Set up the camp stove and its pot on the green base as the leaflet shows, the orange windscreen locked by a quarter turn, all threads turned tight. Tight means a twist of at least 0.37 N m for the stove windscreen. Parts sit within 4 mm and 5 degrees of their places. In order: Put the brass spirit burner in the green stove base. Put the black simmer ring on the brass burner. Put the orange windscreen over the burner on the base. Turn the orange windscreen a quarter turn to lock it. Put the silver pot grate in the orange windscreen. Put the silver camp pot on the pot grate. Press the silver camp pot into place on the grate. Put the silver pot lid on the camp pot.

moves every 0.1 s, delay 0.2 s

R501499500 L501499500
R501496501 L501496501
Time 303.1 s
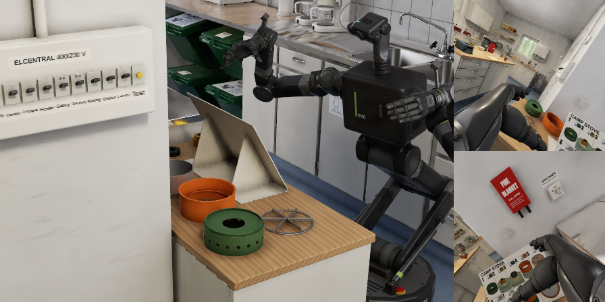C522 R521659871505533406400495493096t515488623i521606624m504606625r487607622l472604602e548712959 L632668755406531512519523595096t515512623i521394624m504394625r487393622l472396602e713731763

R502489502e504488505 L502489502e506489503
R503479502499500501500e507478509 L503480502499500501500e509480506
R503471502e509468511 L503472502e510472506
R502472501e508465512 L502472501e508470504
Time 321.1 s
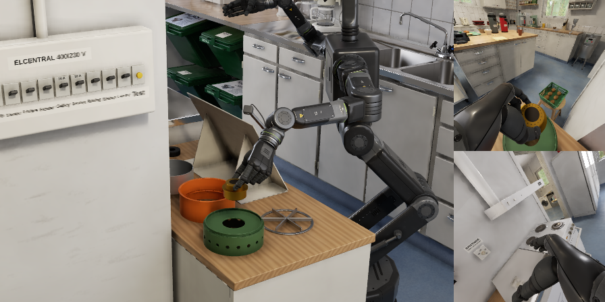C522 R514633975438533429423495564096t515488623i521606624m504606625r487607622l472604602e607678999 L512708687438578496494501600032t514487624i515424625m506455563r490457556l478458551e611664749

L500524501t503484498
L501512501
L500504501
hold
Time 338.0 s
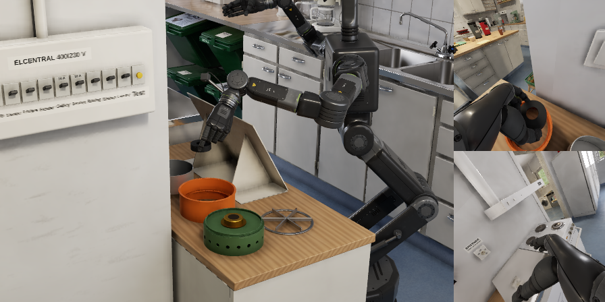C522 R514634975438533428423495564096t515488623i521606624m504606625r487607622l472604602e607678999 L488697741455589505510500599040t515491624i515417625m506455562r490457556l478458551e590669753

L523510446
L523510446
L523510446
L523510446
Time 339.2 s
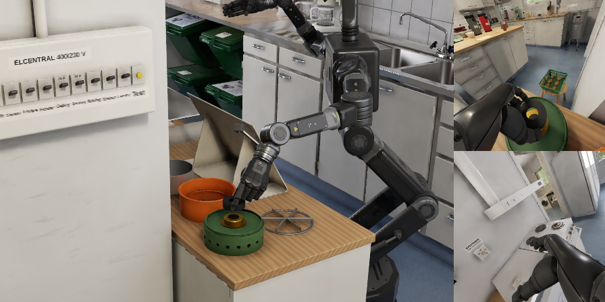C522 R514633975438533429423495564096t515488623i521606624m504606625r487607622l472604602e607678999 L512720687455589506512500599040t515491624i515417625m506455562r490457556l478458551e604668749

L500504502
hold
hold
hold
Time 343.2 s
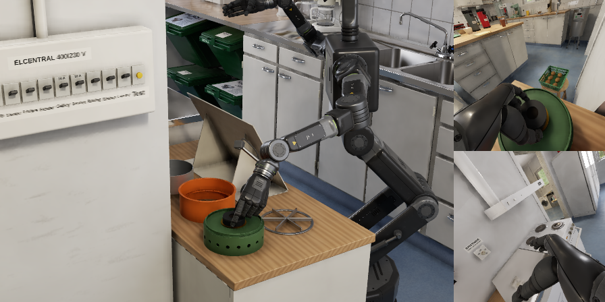C522 R514633975438533429423495564096t515488623i521606624m504606625r487607622l472604602e607678999 L512730688455589506512499599045t516494624i515413625m506455562r490457556l478458551e602670750

Lm500501508r500504505l500501503
Lm500500506r500502505l501502505
L500493501m500499504r500499503
L500481501r500499503
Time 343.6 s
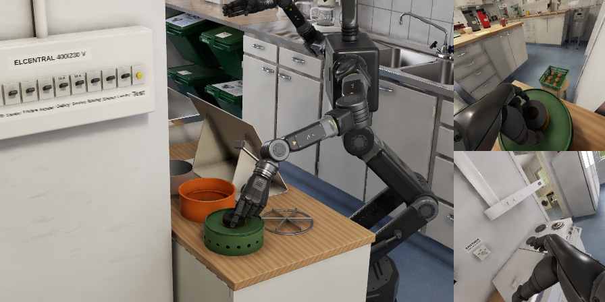C522 R514633975438533429423495564096t515488623i521606624m504606625r487607622l472604602e607678999 L512729688455589506512499599048t516497624i515410625m506457571r490460562l478460555e602670750

L500474501m500500501r500500502l500500502
L499474501m500500501
L500481500r500501501
hold
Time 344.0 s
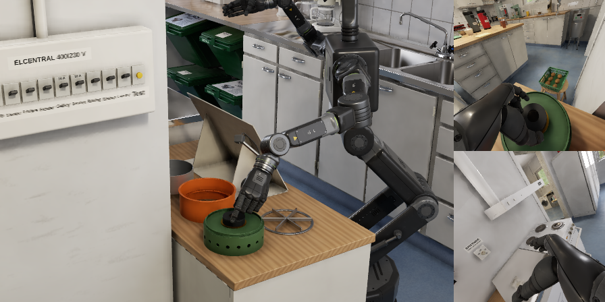C522 R514633975438533429423495564096t515488623i521606624m504606625r487607622l472604602e607678999 L512721688455589506512499599049t516497624i515410625m506456574r490459565l478461559e604668749

hold
hold
hold
hold
hold
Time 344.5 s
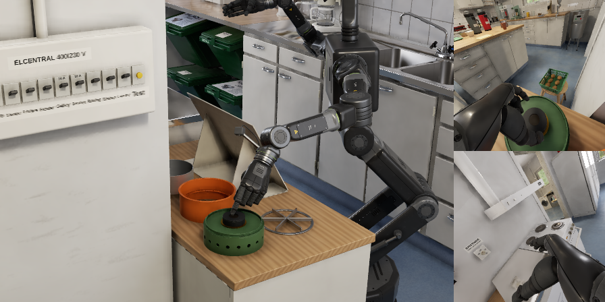C522 R514633975438533429423495564096t515488623i521606624m504606625r487607622l472604602e607678999 L512719687455589506512499599049t516497624i515410625m506456574r490460566l478461560e604668749

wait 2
Li500499500m500500501
Lt499504500i501495500m499499511r500501505l501501501
Lt499509500i504490500m498489532r499498527l502503513
Lt500513499i505490500m498461546r496472550l499491537
Lt500511499i505491499m499442536r497440547l493459546
Lm500451516r499443525l492436526
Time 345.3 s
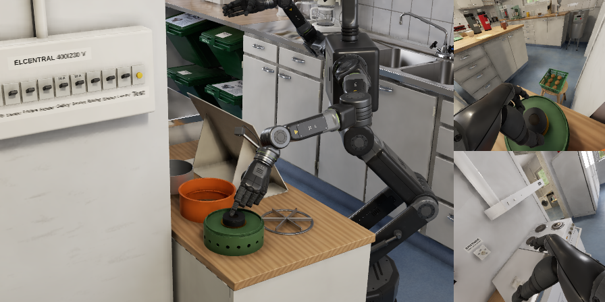C522 R514633975438533429423495564096t515488623i521606624m504606625r487607622l472604602e607678999 L512719687455589506512499599070t515506624i519399625m504443610r489456598l480464578e604668749

L500499501m500478501r501462503l492449504
Lm500492499r501484498l500478495
Ll501493496
L498499502t500492501i500503501m500504500r500503500l501501500
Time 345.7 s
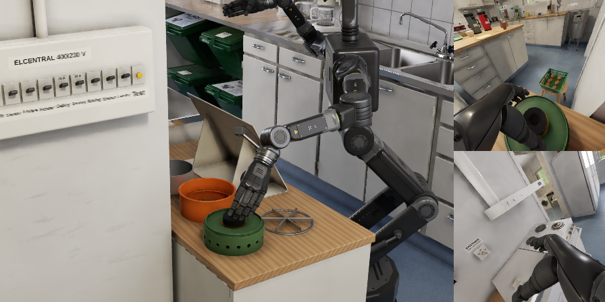C522 R514633975438533429423495564096t515488623i521606624m504606625r487607622l472604602e607678999 L512719688455589506512499599096t515512623i521395624m504395625r488394622l472400605e604668749

L492498508500502500500t500487501i500509501m500511500r500510500l500504502
L484496516500505501500t500485501i500512501m500512500r500511500l500508504
L475494525500509501500t500487500i500511500m500512500r500511500l501511504
L469493531500512501500t500487500i500510499m500512500r500511500l500514503
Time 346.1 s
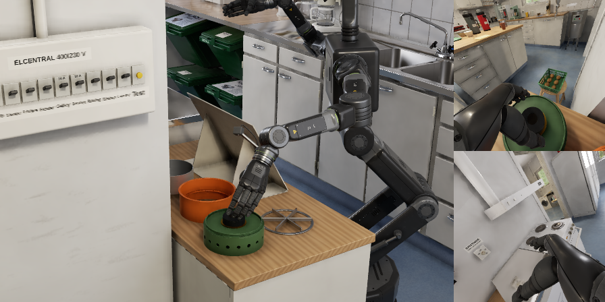C522 R514633975438533429423495564096t515488623i521606624m504606625r487607622l472604602e607678999 L509719690455589508515499599080t515499624i521405626m504405625r488403622l472404606e603668749

L464493536500514502500t500487500i500510500m500512500r500511500l500516501
L463493537500515502500t500487500i500511500m500512500r500511500l500513500
L463493537500515502500t500489500i500512500m500512500r500512500l500511500
L464493535501515502500t500491500i500512500m500512500r500512500l500505500
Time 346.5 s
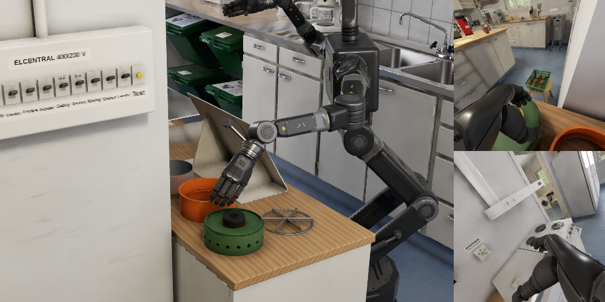C522 R514634975438533429423495564096t515488623i521606624m504606625r487607622l472604602e607678999 L494716705455588517535500594045t515481624i521420626m504422625r488419622l472425609e598671751

L469498530501514502500t500492500i500512500m500510500r500512500l500505500
L476503523500512502500t501498500i500502500m500501500r500507500l500502500
L487508513500508501500t501492498i500504499m500502499r500505500l500503500
L495509506500505501500t500501500i500501500m500501500
